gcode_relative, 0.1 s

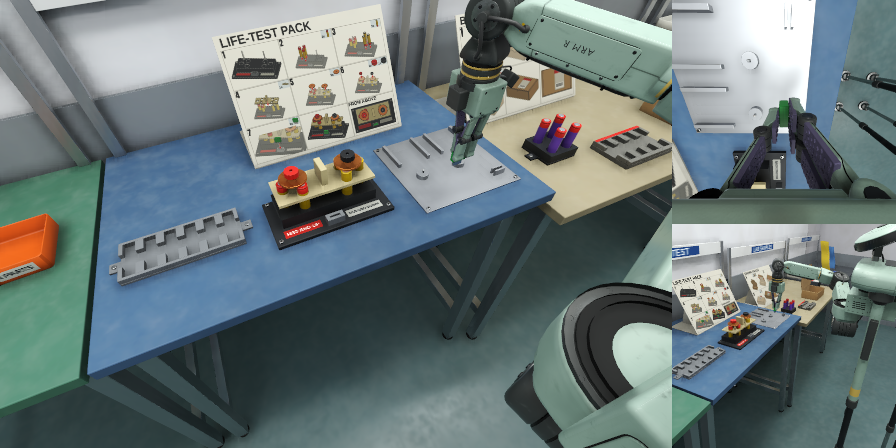R 669 -203 105, 0 -1 -100, -100 0 0, 11. Base. Camera 236 232 517, 63 -22 -74, -39 -92 -5

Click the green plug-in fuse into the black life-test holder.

G91 G1 X1.1 Y23.5 Z1.7 A0.0 B0.0 C0.0 S0.0
